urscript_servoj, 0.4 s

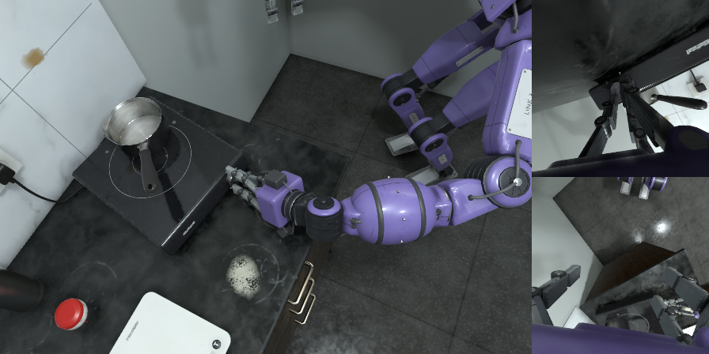R joints 129 56 -53 96 -77 115 -106, 574 -46 277, 0 0 -100, 0 100 0, 128. L joints 65 64 -18 75 121 -49 -81, 779 228 58, 52 -78 -35, 85 45 27, 11. Torso joints 270. Camera 754 658 841, -4 -47 -88, -94 32 -13
servoj([2.2470, 0.9724, -0.9284, 1.6672, -1.3407, 2.0094, -1.8580]) # right
rq_move(0) # right
servoj([1.1352, 1.1157, -0.3129, 1.3165, 2.1132, -0.8617, -1.4156]) # left
rq_move(232) # left
set_torso([0.270])

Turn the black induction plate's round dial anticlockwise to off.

servoj([1.1573, 1.1313, -0.3500, 1.2945, 2.1535, -0.8580, -1.1295]) # left
